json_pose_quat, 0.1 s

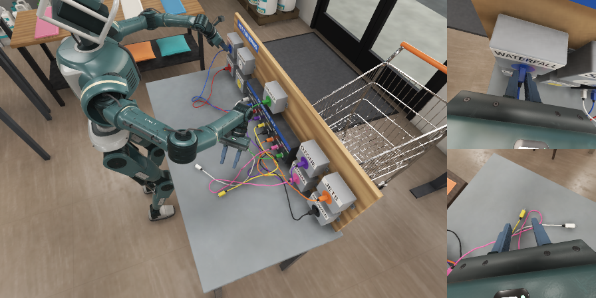R 396 -443 985, -44 -47 -77, -73 69 0, 42. L 637 224 1035, 63 0 -78, 0 -100 0, 14. Base. Camera 190 -927 1824, 21 54 -82, 94 -35 1
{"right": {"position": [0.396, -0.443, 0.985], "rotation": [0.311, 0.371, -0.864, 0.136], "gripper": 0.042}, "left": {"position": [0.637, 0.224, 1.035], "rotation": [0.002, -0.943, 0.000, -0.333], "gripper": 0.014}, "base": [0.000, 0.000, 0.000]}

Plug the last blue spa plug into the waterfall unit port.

{"right": {"position": [0.397, -0.445, 0.975], "rotation": [0.313, 0.372, -0.864, 0.136]}, "left": {"position": [0.639, 0.224, 1.035], "rotation": [-0.001, -0.941, 0.000, -0.340], "gripper": 0.000}}
